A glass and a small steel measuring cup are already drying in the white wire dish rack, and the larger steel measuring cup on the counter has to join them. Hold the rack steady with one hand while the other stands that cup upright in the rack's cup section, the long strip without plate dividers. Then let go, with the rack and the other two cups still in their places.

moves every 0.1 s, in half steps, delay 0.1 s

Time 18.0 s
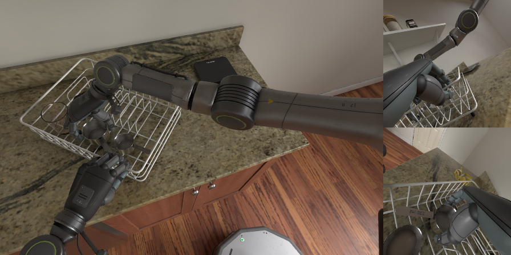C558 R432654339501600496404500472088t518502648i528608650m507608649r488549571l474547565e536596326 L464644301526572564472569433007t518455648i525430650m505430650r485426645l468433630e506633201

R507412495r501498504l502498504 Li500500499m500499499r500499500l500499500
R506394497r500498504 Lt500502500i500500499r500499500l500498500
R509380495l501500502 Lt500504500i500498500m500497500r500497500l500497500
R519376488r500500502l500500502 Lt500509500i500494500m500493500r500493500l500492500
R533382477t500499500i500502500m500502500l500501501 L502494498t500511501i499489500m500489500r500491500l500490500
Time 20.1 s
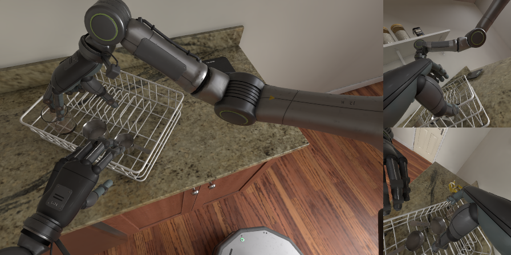C558 R440617333501600496404500472114t518488647i528624649m508624649r488548579l474546571e539598330 L462624296526572564473570434080t517493648i525395649m505395649r485394645l467394630e501629198

hold
hold
hold
hold
hold
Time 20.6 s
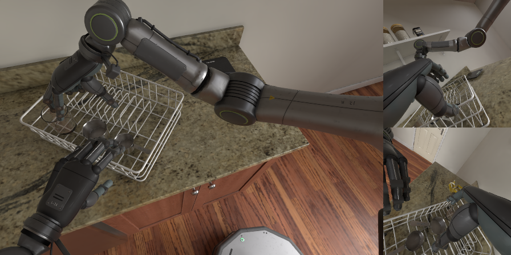C558 R440617333501600496404500472114t518488647i528624649m508624649r488548579l474546571e539598330 L462624296526572564473570434080t517493648i525395649m505395649r485394645l467392629e501629198

hold
hold
hold
hold
hold
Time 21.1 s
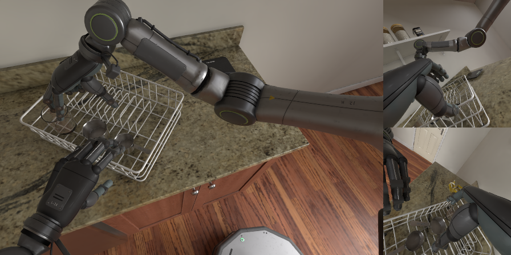C558 R440617333501600496404500472114t518488647i528624649m508624649r488548579l474546571e539598330 L462624296526572564473570434080t517493648i525395649m505395649r485394645l467392629e501629198

done
